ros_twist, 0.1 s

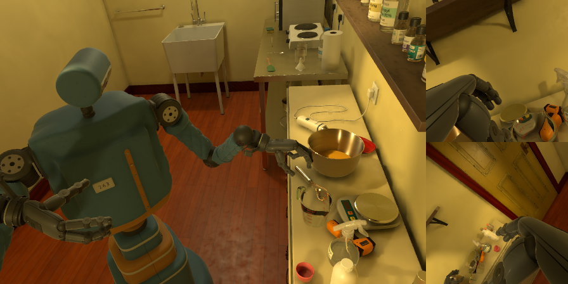R 445 -100 427, -10 98 -19, 94 2 -35, 96, tips 17 -13 122, 29 106 124, 6 107 125, -18 107 121. L 478 519 193, 55 19 -81, -50 -71 -50, 45, tips 17 -16 124, 26 -77 124, 6 -78 124, -13 -40 66. Camera 1016 -96 885, -72 40 -57, 56 82 -13

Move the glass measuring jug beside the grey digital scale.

right_twist: {linear: {x: 0.000, y: 0.000, z: 0.000}, angular: {x: 0.00, y: 0.00, z: 0.00}}
right_gripper: {position: 0.096}
right_thumb: {thumb_x: 0.000, thumb_y: 0.000, thumb_z: 0.000}
right_index: {index_x: 0.000, index_y: 0.000, index_z: 0.000}
right_middle: {middle_x: 0.000, middle_y: 0.000, middle_z: 0.000}
right_ring: {ring_x: 0.000, ring_y: 0.000, ring_z: 0.000}
left_twist: {linear: {x: 0.070, y: -0.115, z: -0.098}, angular: {x: 0.54, y: 0.34, z: 0.31}}
left_gripper: {position: 0.050}
left_thumb: {thumb_x: 0.000, thumb_y: 0.000, thumb_z: 0.000}
left_index: {index_x: 0.000, index_y: 0.000, index_z: 0.000}
left_middle: {middle_x: 0.000, middle_y: 0.000, middle_z: 0.000}
left_ring: {ring_x: 0.000, ring_y: 0.000, ring_z: 0.000}
